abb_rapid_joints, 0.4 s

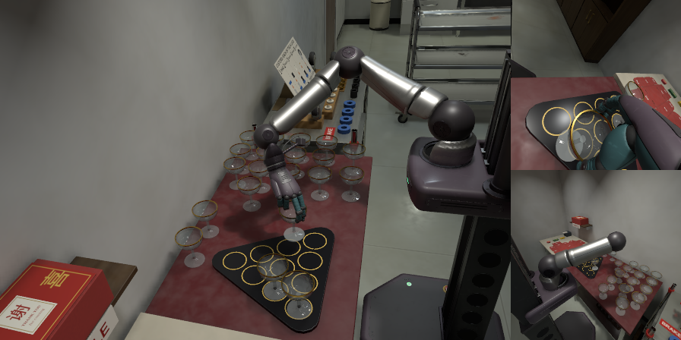R joints 30 73 64 86 -30 67 -99, 481 143 136, 0 -1 -100, -65 76 0, 75, tips 15 2 125, 24 92 126, 6 92 125, -10 42 56, -22 42 51. Torso joints 710. Base. Camera 242 1113 960, 28 -78 -56, -96 -27 -9
MoveAbsJ [30.4,73.3,63.9,86.4,-29.9,67.1,-99.2], vmax, fine, tool0;
g_MoveTo 75.1;
Set_thumb [15.4,2.3,125.0];
Set_index [23.5,92.5,125.7];
Set_middle [5.7,92.3,125.2];
Set_ring [-10.1,41.9,56.2];
Set_little [-21.7,41.7,50.7];
Set_torso [709.5];
Set_base [0.0,0.0,0.0];

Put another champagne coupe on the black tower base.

MoveAbsJ [19.2,73.0,64.9,89.9,-30.5,60.1,-90.5], vmax, fine, tool0;
g_MoveTo 60.0;
Set_thumb [16.0,21.7,125.0];
Set_index [22.6,82.1,126.3];
Set_middle [5.9,82.0,124.3];
Set_ring [-10.0,43.4,55.5];
Set_little [-21.3,41.8,50.5];
